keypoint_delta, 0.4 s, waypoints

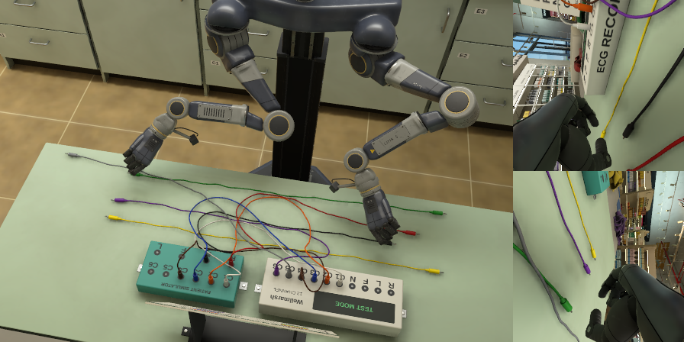R -373 1365 1062, -68 73 9, -20 -7 -98, 10, tips 18 29 107, 18 65 108, 7 44 74, -10 40 66, -22 39 59. L 392 1369 820, 67 72 -19, 20 7 98, 10, tips 18 -29 106, 18 -65 107, 6 -43 74, -10 -40 66, -21 -39 59. Base. Camera 1427, 1 80 61, 100 -1 0

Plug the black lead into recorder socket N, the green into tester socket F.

R500534507493494504492494495t500500500i501500500m500500500r500500500l500500500 L500528501504497504502497495i500500500m500500500r500500500l500500500 B500500500
